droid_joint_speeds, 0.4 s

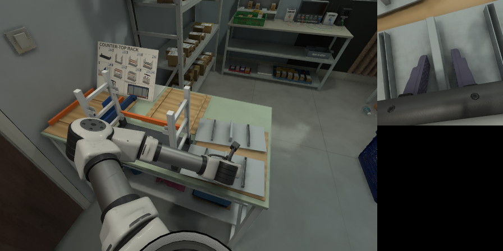R joints -41 92 119 136 153 67 -95, 651 -166 839, 60 -21 -77, -34 -94 0, 34. Torso joints 674. Base. Head -2 45. Camera 252 -3 1468, 71 -3 -70, -4 -100 0

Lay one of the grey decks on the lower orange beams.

[0.00, -0.01, 0.00, -0.01, 0.00, 0.02, -0.01, 1.00, 0.000, 0.000, 0.000, 0.000, 0.00, 0.00]
